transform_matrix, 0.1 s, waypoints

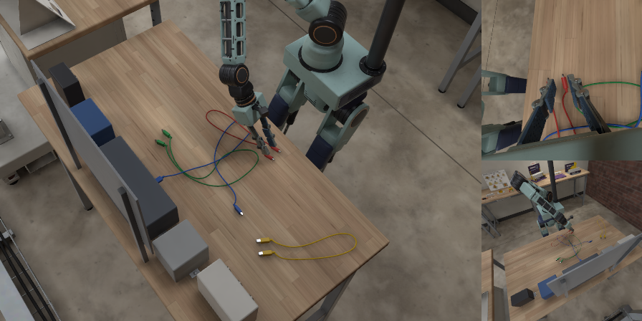R 343 119 61, -14 48 -87, 96 29 1, 28. Base. Camera 1011 785 1451, -34 -41 -85, -79 61 3
matrix: -0.259 0.956 -0.140 0.343 0.826 0.295 0.481 0.119 0.501 0.009 -0.865 0.061; gripper: 0.028
base: 0.000 0.000 0.000

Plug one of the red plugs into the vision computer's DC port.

matrix: -0.254 0.958 -0.134 0.346 0.828 0.287 0.482 0.120 0.500 0.012 -0.866 0.036
